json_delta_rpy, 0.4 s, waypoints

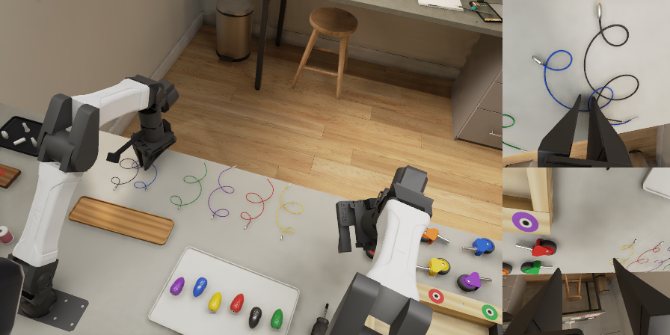R 342 -327 118, 38 21 -90, -39 92 5, 75. L 477 261 12, 1 1 -100, 47 88 2, 16. Camera -137 -173 870, 63 13 -76, 29 -96 7

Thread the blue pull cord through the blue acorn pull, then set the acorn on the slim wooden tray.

{"left": {"position": {"x": -2.0, "y": -3.5, "z": -0.2}, "rotation": {"roll": -0.9, "pitch": 0.5, "yaw": 0.2}, "grip": 0.00}}
